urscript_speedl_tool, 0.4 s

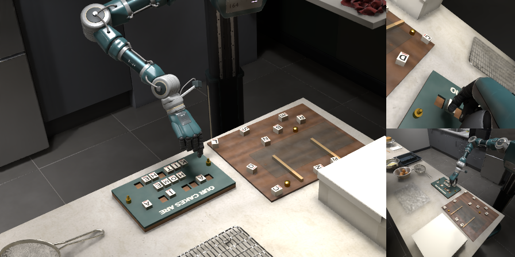R -79 1174 1579, 5 100 2, 52 -1 -86, 25, tips 15 19 124, 15 75 126, 6 44 74, -10 40 64, -21 39 59. Base. Camera 1268, -4 57 82, 100 7 0

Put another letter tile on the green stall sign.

speedl(in_tool([0.203, 0.125, 0.009, -0.01, 0.14, 0.14]), a=5)
rq_move(189)
set_thumb([0.000, 0.000, 0.000])
set_index([0.000, 0.000, 0.000])
set_middle([0.000, 0.000, 0.000])
set_ring([0.000, 0.000, 0.003])
set_little([0.000, 0.000, 0.000])
set_base([0.000, 0.000, 0.000])
